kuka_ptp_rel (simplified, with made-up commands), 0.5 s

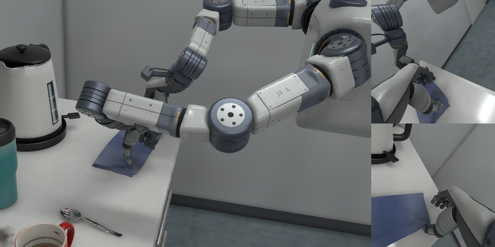R joints 84 3 -102 87 -122 103 -41, 454 4 49, 5 3 -100, 61 -80 0, 54, tips 15 12 124, 21 82 125, 4 81 125, -13 82 122, -28 84 109. L joints 62 34 -51 52 103 -105 -103, 453 187 57, -7 -15 -99, 48 86 -16, 54, tips 15 -12 124, 21 -81 126, 4 -81 126, -13 -82 122, -28 -84 109. Torso joints 644. Camera 310 1036 628, 5 -87 -49, -99 -12 11

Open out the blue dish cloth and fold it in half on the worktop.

R: PTP_REL {A1 19.10, A2 12.31, A3 -5.66, A4 26.30, A5 13.94, A6 -3.03, A7 4.84}
R: GRIP(69.6)
L: PTP_REL {A1 0.67, A2 15.16, A3 2.90, A4 15.86, A5 7.27, A6 -0.93, A7 11.43}
L: GRIP(69.0)
SET_torso({t1 -3.1})
